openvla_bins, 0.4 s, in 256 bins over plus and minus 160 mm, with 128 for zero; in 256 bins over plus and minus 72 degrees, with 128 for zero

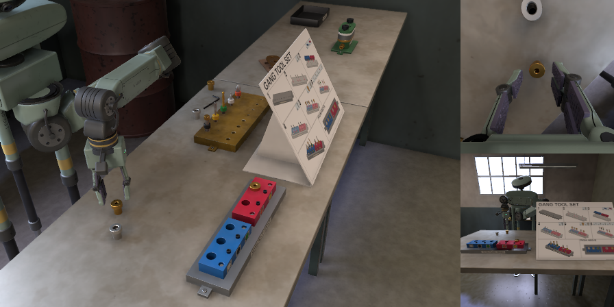R -283 97 1115, 2 83 56, -99 7 -7, 46. Base. Camera 767, -1 -83 -56

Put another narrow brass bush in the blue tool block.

128 139 135 128 128 128 98 128 128 128
